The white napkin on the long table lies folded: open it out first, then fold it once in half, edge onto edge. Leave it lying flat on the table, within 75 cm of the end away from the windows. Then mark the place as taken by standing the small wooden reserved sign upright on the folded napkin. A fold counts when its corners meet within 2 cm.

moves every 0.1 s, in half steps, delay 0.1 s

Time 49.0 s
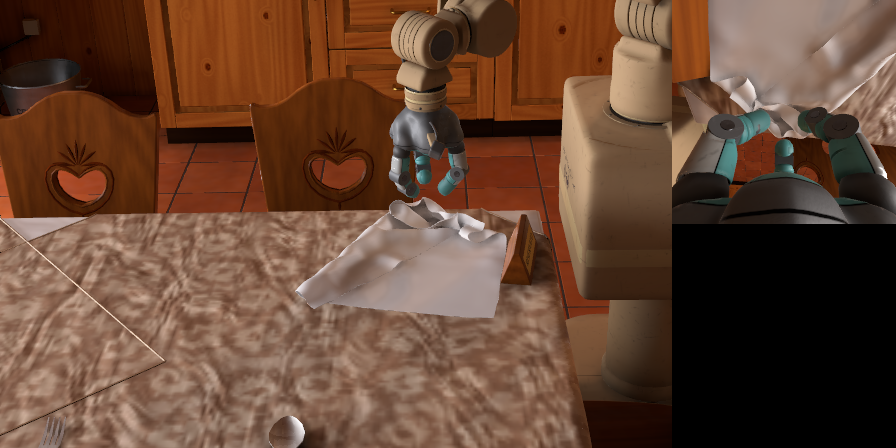C528 R526676620500600500411500545035t500472620i524514619m476514620e595565673

R429480414500516500500
R429486414499516503500
R428492412499516503500
R432496415498514501500
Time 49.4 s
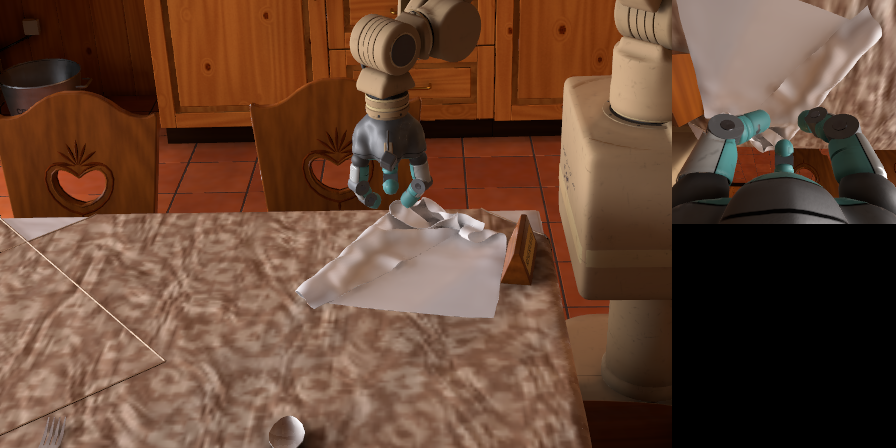C528 R510672599500600500418500557035t500472620i524514619m476514620e585576662

R439500424498512501500
R449502435499512503500
R470502460
R489502485
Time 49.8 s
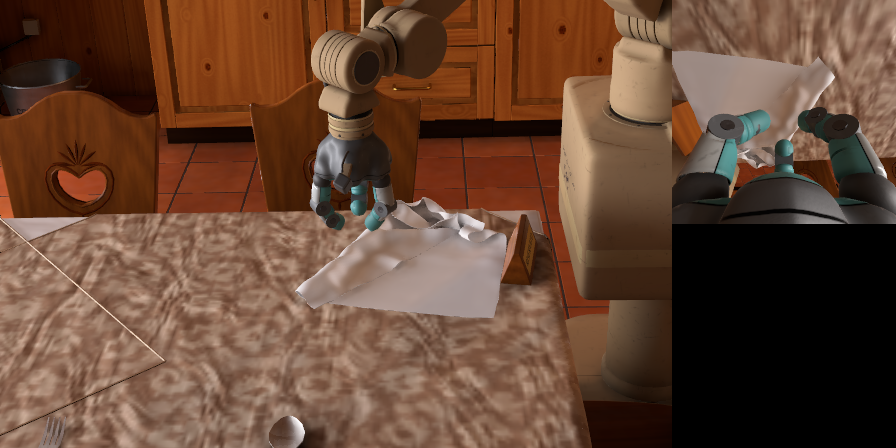C528 R499672586500600500422500563035t500472620i524514619m476514620e578588654

hold
hold
hold
hold
R524508496500504500500t500497500i503501500m498501500
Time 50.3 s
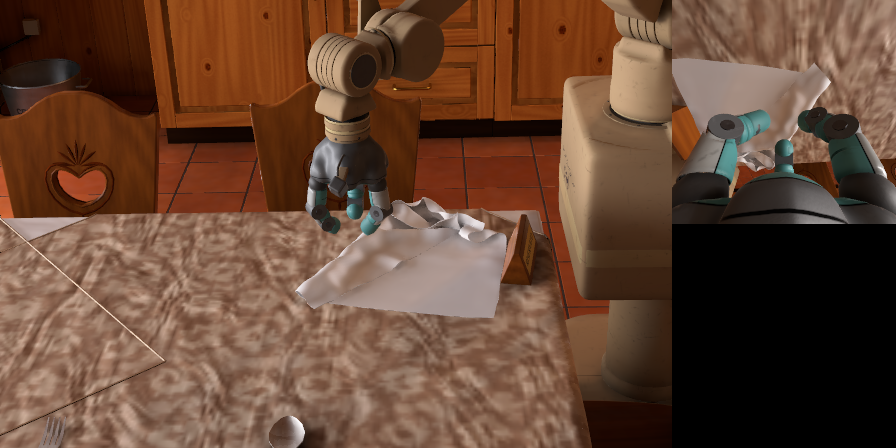C528 R499672586500600500422500563035t500472620i524514619m476514620e578588654

R550518492500508500500t500498500i501501500m499501500
R566524490500510500500t500495500i504502500m496502500
R573530490500510500500t500499499i501501500m499501500
R573540490500510500500t500496499i504502500m496502500
